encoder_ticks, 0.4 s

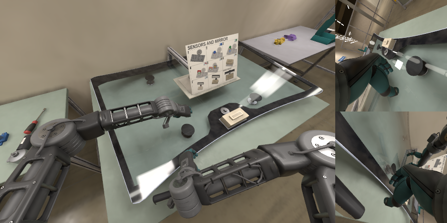R joints 90 27 -109 138 43 -108 72, 357 -110 1017, 14 -61 -78, 91 39 -14, 44, tips 15 17 124, 21 76 125, 4 76 125, -12 77 122. L joints 82 22 -92 84 -110 41 161, 623 -45 1018, 42 7 -90, -18 98 -1, 51, tips 15 -14 124, 21 -79 125, 4 -80 126, -13 -80 122. Torso joints 414. Base. Camera 234 6 1570, 60 5 -80, 8 -100 0
3077,2350,804,3613,2538,814,2866,44,15,17,124,21,76,125,4,76,125,-12,77,122,2980,2301,996,3008,796,2517,3882,51,15,-14,124,21,-79,125,4,-80,126,-13,-80,122,414,0,0,2048

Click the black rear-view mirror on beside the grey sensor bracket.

3097,2123,781,3580,2711,761,3087,44,15,17,124,21,77,125,4,76,125,-12,77,122,2985,2301,991,3009,799,2514,3884,50,15,-14,124,21,-79,125,4,-80,126,-13,-80,122,413,0,0,2048
